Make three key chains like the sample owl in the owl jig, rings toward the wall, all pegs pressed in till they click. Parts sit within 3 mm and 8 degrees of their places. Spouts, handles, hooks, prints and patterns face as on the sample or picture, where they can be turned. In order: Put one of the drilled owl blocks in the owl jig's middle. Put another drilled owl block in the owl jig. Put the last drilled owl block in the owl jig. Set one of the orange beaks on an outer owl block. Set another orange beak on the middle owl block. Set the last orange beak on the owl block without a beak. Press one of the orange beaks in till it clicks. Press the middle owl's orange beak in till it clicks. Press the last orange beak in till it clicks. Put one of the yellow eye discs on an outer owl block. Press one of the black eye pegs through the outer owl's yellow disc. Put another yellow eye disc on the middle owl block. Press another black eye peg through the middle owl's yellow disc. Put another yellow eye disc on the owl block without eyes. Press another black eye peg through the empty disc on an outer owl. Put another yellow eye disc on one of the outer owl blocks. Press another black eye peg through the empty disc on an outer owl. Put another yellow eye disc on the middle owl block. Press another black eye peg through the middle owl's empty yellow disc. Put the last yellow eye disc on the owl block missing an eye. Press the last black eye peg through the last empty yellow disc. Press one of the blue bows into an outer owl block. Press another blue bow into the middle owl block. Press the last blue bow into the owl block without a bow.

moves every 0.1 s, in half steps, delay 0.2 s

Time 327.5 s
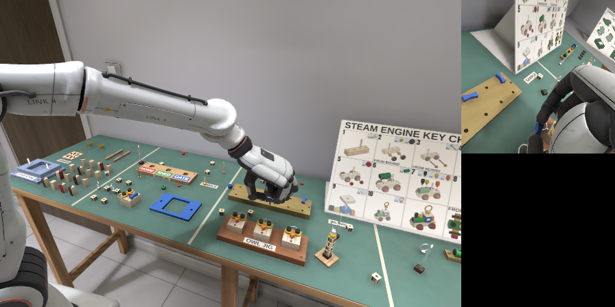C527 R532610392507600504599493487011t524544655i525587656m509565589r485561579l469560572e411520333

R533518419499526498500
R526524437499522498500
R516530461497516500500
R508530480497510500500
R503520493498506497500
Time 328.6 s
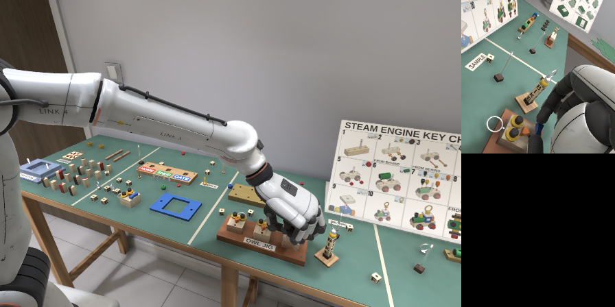C527 R542618369508600503592494460011t524544655i525587656m509565589r485561579l469560572e416521333

R498500501
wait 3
R498500501502496499500
R498504501503494498500
R499506498503496498500
R499506498
R498504501
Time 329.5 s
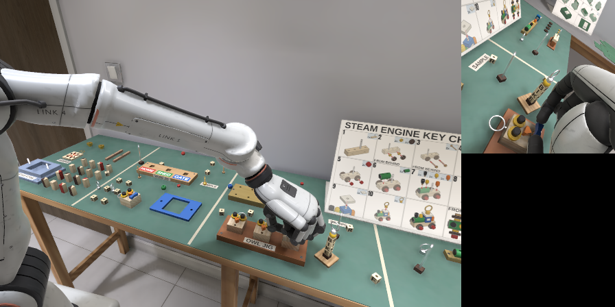C527 R542619369509599504593493463011t524544655i525587656m509565589r485561579l469560572e416521333

R498504501t502508497
hold
R499502498
hold
hold
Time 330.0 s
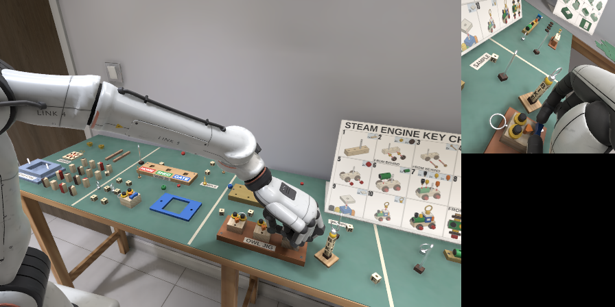C527 R542620369510599505593493463011t524544655i525587656m509565589r485561579l469560572e416521333

hold
R499504498t502510496i501492497
R499508498
R497512500t502511496i502491497
R497514500
R497514500
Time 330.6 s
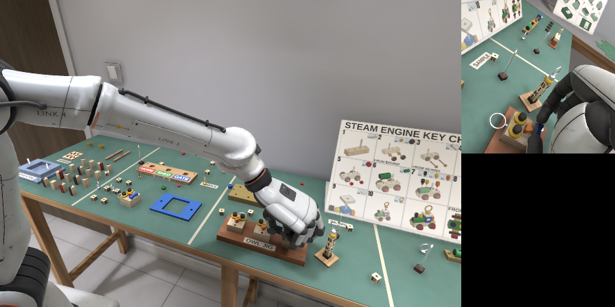C527 R542621369510599505593493463011t525544655i525587656m509565589r485561579l469560572e416521333

R497516500
R497518500
R497520500
hold
R497514500500500503500
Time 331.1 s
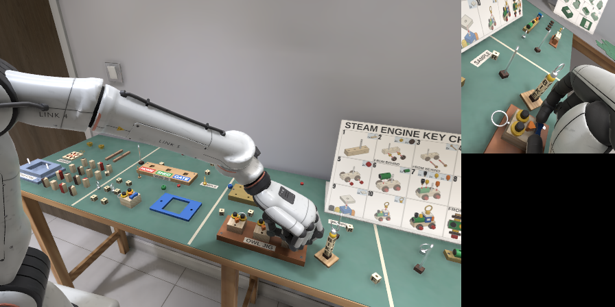C527 R542623369510599505593493463011t525544654i526587656m509565589r485561579l469560572e417521333

hold
hold
R499506498t501508497i501493497
R499500498t500503499i500497499
R500498500500500500500t500499500i500501500
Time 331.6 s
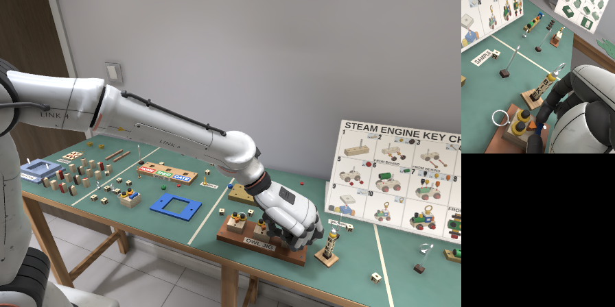C527 R542623369509599505593493463011t525544654i526587656m509565589r485561579l469560572e417521333

Rt500499500
Rt500498500i500502500
R497498500t500498500i500503500
R497488500t500498500
R500474503i500502500m500500501r500500501l500500501
R500468520500504500500i499502500m500499507r500500504l500500504
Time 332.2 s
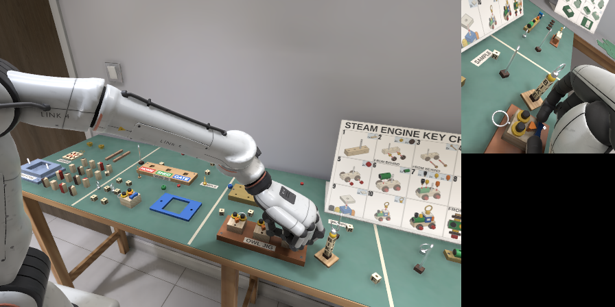C527 R542623369509599505593494463015t525541655i526590656m509565589r485561579l469560572e416521333

R499472540498506501500m500499508r500499506l501497507
R498484566496508501500t499501500m500500508r500497510l502495506
R499492584496510501500m499500508l501497505
R499498594497512502500m499499507r500500503l501498504
R498498600497512502500m500498506r500500503
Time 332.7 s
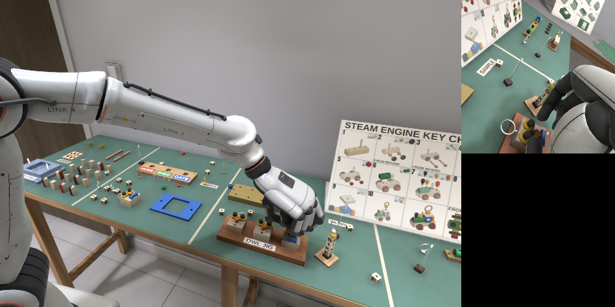C527 R542617377509600504591493459017t525540655i525593656m509564597r486559587l469557579e418522336

R498500600497512502500m500500502l501500503
R498500600497512502500m500500502
R499504594497510502500m500500501r500499502
R499506592498510501500
R498510576498508501500
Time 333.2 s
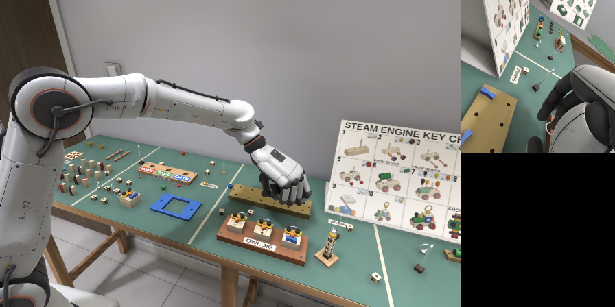C527 R542617406507600498585493448015t524541655i525593656m509562605r486558593l470555584e432531355

R498516558498506501500
R499520536500504500500
R500522517503504500500
R501512504
hold
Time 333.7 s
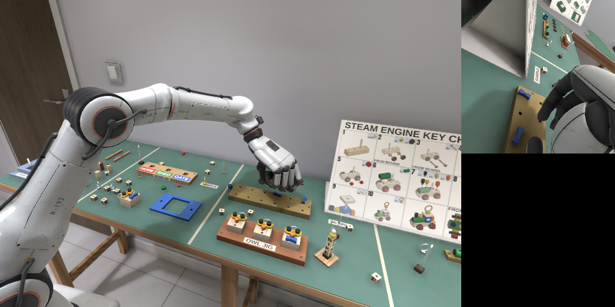C527 R541621422505600495582493443015t524541655i525593656m509562605r486557594l470555584e438539366

hold
hold
hold
hold
hold
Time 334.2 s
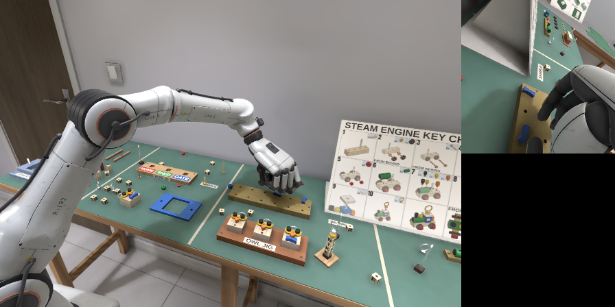C527 R542623423505600496581494442015t524541655i525593656m509562605r486557594l470555584e438540366

R498496497
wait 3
R502504503
R506512508
R506516508
R505516506
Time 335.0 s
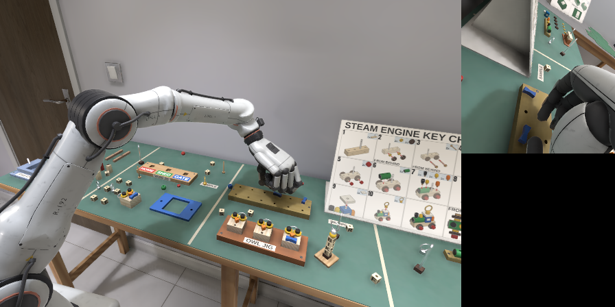C527 R542624424505600496581494442015t524541655i525593656m509562605r486557594l470555584e439541367

R502516503
R501514502
R500510500
R497506500
hold
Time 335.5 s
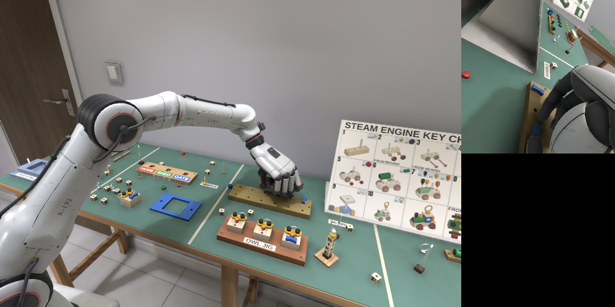C527 R543628425505600496581494442015t524541655i525593656m509562605r486557594l470555584e440543369

R499498498
hold
hold
Rt500502500i500497500
Rt500505500i500495500
hold
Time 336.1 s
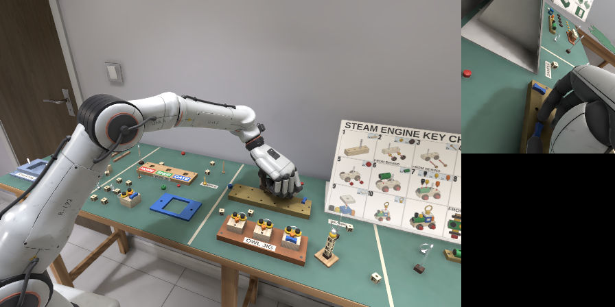C527 R543629425505600496581494442015t524541655i525593656m509562605r486557594l470555584e440543369

Rt500498500i500495500
Rt500498500i500499500
Rt501501499i501498499m500500499r500500499l500500499
Rt501506498i501496498m500500496r500500496l501501497
Rt501508497i501494497m500500495l501501496
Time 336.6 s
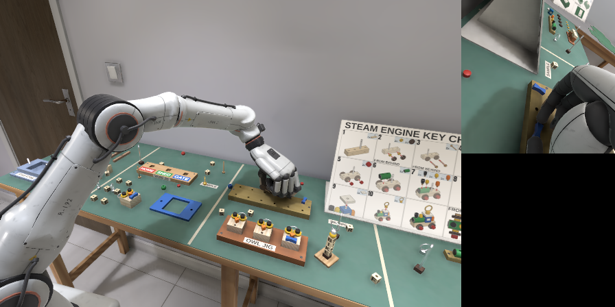C527 R543629425505600496581494442012t524541655i525588657m509562605r486557594l470555584e440543369

Rm500500495r500500496l501501496
Rt501508497i501493497m500500495r500500496l501501496
Rm500500496r500500496
Rm500500496r500501496l500501497
Rm500500496r500501496l500501497
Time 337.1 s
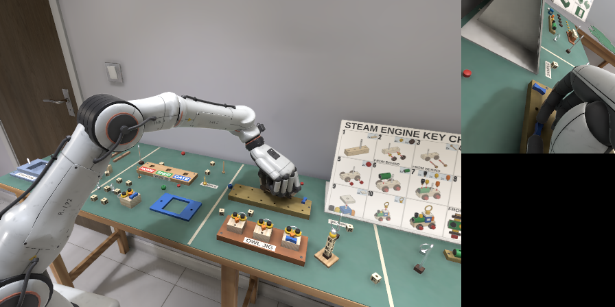C527 R543629425505600496581494442010t524543654i525587656m509562597r486557587l470557578e440543369

Rm500500496r500501496l500501497
R499494498m500500496r500501496l500501497
R499488498
R499484498m500501497r499502498l500501498
R499484498
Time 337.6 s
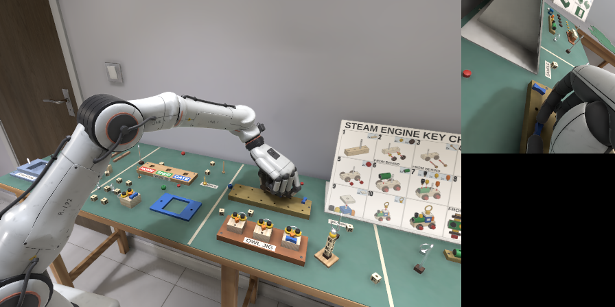C527 R543628425505600496581494442010t524544655i525587656m509562591r486559581l469559573e440543369

R499484498
R498478497m500501500r500502499
R496466495500498500500
R493458487500494500500
R484458464502492499500
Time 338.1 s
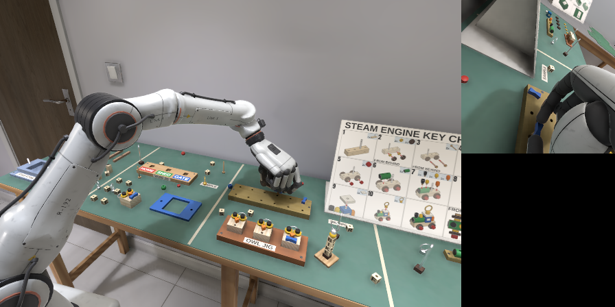C527 R543624425505600496581494442010t524544655i525587656m509563589r486561580l469559572e440542368

R474464437502490499500
R466474416503490498500
R461488408503490498500
R461496405502488499500
R460496403502488499500
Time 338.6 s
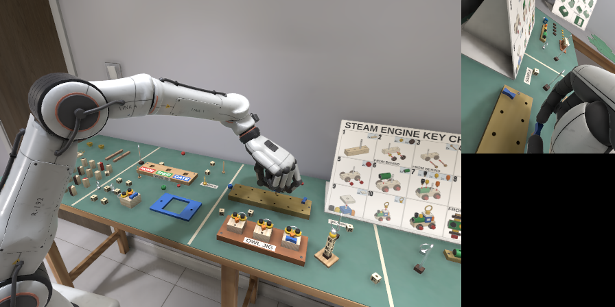C527 R538615411507600499586493449011t524544655i525587656m509564589r486561580l469559572e431531356

R460498403503490500500
R462500406503490500500
R470502421502492499500
R474506437500494500500
R481514457500494500500
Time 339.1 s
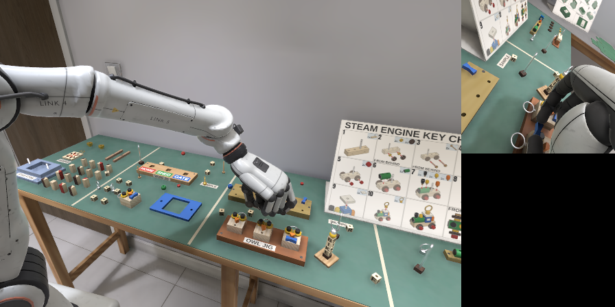C527 R528615386508600503591494459011t524544655i525587656m509564589r486561580l469559572e413521335

R490516475
R496512488
hold
R499506498
hold
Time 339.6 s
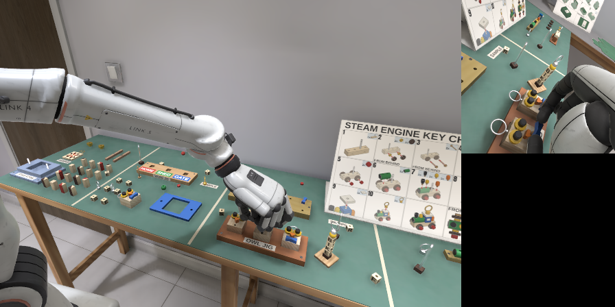C527 R524617377509599504592493462011t525543654i525587656m509564589r486561580l469559572e405519329

hold
hold
hold
hold
hold
hold
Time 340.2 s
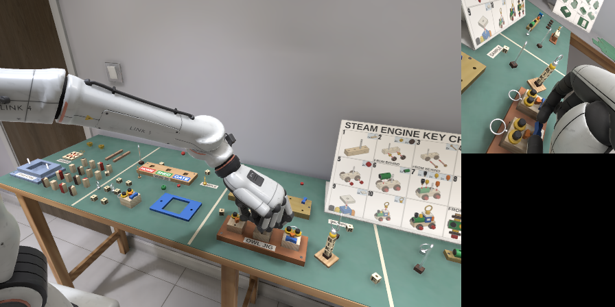C527 R524617377509600504592493462011t525543654i525587656m509564589r486561580l469559572e405519329

hold
hold
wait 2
R498498501
R498492501
R498492497
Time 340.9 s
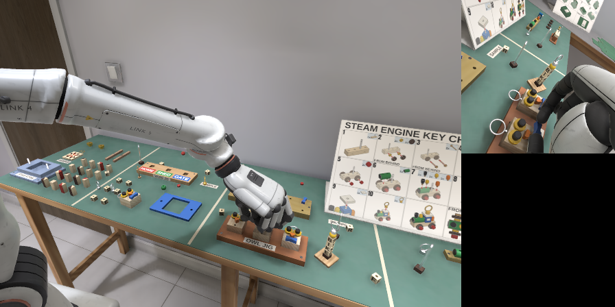C527 R525618377509600504592493462009t525546653i525587656m509564589r486561580l469559572e405519329

R496494491500498500500
R495500489
R496502491
R496506495
R499510498
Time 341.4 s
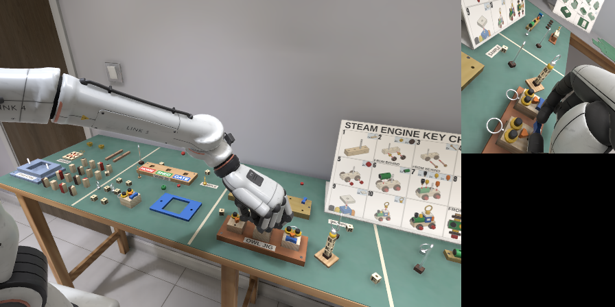C527 R524617376509600504593493463009t525546653i525587657m509564589r486561580l469559572e404519328

Rt499505499
hold
hold
hold
hold
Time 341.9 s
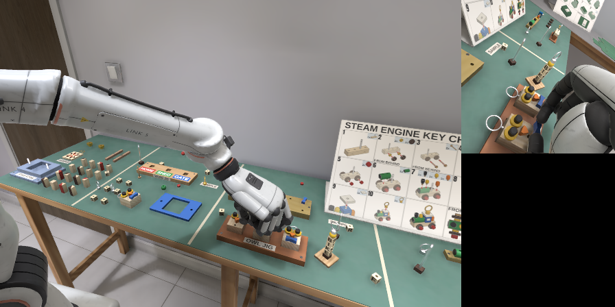C527 R524618375509600504593493463009t525546653i525587657m509564589r486561580l469559572e404519328

R498500501
hold
hold
R500500500
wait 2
R500492500
R500484500
R497478500
R497476502499500498500
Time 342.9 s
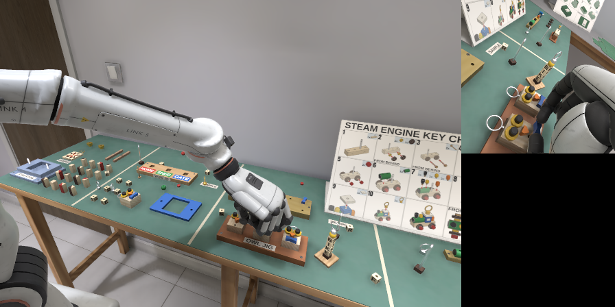C527 R524618375509600504592493463009t524546653i525587657m509564589r486561580l469559572e404519328

R492476520498500497500
R486480542496500495500t500504499i501492496
R478486565494500495500
R472494581493500493500
R469500594491500491500
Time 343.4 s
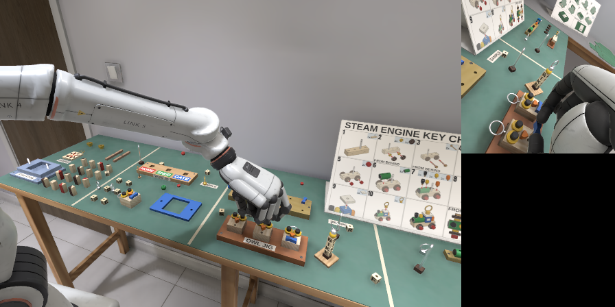C527 R522612380511599502592491463009t524546654i525587657m509564589r486561580l469559572e403519328

R467502598493500490500
R465504599493500490500
R465506599493498490500
R467516598493498493500
R470526588494500492500
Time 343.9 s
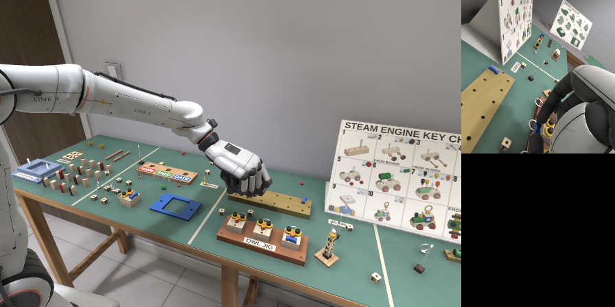C527 R514612404519598494591480463009t525545654i525587657m509564589r486561580l469559572e409521338

R478540565495500494500
R486548545495498494500
R493544525
R495530514499500498500
R497514502
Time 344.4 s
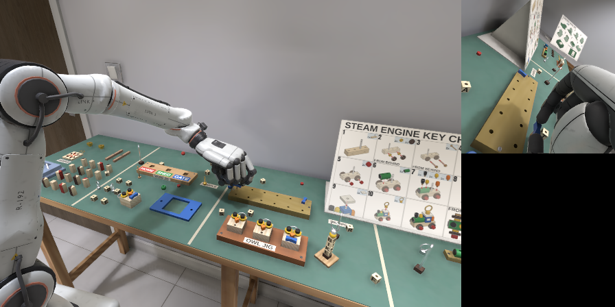C527 R508620424527596488589470465009t525545654i525587657m509564589r486561580l469559572e415526355

R497504500
hold
hold
hold
Rt500504499i502491495
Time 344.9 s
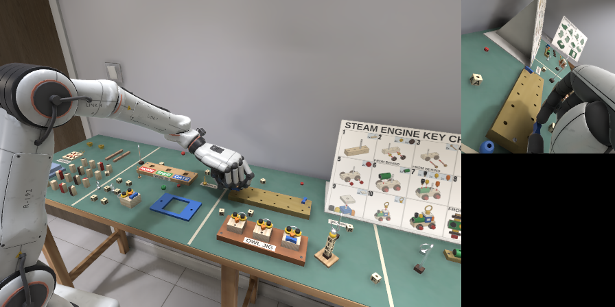C527 R507624426528595487589470465009t525545654i525587657m509564589r486561580l469559572e416527358

R500498497
hold
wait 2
R500500497
R500504497
R499504498
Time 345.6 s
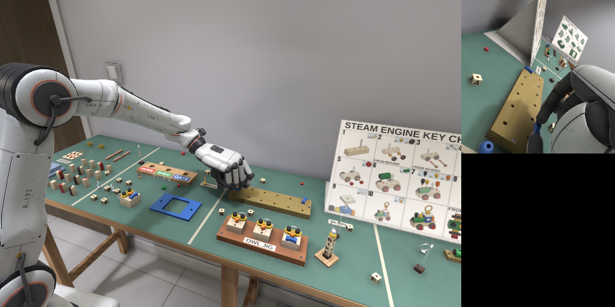C527 R507625426527595487589470465010t525544654i525587656m509564589r486561580l469559572e416527358

R499504498
R499504498
R499504498
R499502498
R499502498
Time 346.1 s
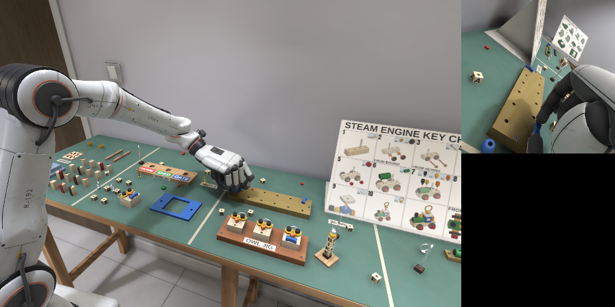C527 R507626426527595487589470465010t525544654i525587656m509564589r486561580l469559572e416528359

hold
hold
R499498498
R499494498
R500494497
